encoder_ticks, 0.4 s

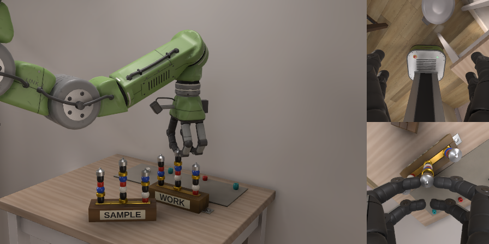R joints 62 -13 66 60 117 151 42, 276 -561 944, 0 0 -100, 97 23 0, 15, tips 19 -16 131, 18 15 131, -18 10 129, -18 -11 129. L joints -29 -11 80 45 118 150 -123, 459 -10 987, 0 0 -100, 0 -100 0, 126, tips 18 74 147, 18 -74 147, -18 -74 147, -18 74 147. Torso joints 756. Base. Camera -658 -377 1253, 96 -18 -23, -18 -98 3
2751,1899,2804,2736,3384,3765,2531,15,19,-16,131,18,15,131,-18,10,129,-18,-11,129,1722,1918,2960,2559,3389,3759,643,126,18,74,147,18,-74,147,-18,-74,147,-18,74,147,756,0,0,2048

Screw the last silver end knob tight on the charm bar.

2762,1892,2801,2747,3378,3773,2831,0,19,-14,129,18,11,129,-18,9,129,-18,-10,128,1723,1919,2959,2559,3390,3758,643,126,18,74,147,18,-74,147,-18,-74,147,-18,74,147,756,0,0,2048
